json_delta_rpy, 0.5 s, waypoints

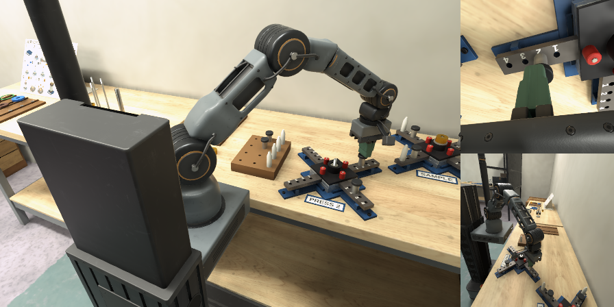R 449 -370 947, 0 0 -100, -66 75 0, 0. Base. Camera -430 -374 1465, 74 40 -54, 45 -89 -5

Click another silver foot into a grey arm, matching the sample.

{"arm": {"position": {"x": -0.2, "y": 0.7, "z": -19.3}, "rotation": {"roll": 0.3, "pitch": 0.3, "yaw": 0.0}}}
